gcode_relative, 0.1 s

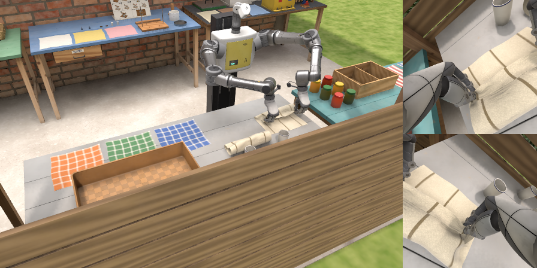R 698 -97 48, -34 0 -94, 94 1 -34, 0, tips 18 45 135, 26 56 136, 5 55 135, -11 51 131. L 700 113 48, -34 0 -94, -94 -1 34, 0, tips 18 -46 134, 24 -60 135, 4 -54 135, -11 -52 132. Base. Camera 1966 -1145 1188, -71 33 -62, 42 91 0

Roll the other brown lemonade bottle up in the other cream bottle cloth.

T1 G91 G1 X0.8 Y0.8 Z-0.1
T1 M100 (thumb) -0.4 -4.2 2.6
T1 M100 (index) 1.0 3.3 1.6
T1 M100 (middle) -0.2 2.3 1.2
T1 M100 (ring) 0.0 1.8 0.0
T2 G91 G1 X0.3 Y-0.2 Z-0.1
T2 M100 (thumb) -0.8 3.6 3.1
T2 M100 (index) 0.2 -2.0 1.5
T2 M100 (middle) 0.5 -2.3 0.5
T2 M100 (ring) 0.0 -1.8 -0.1
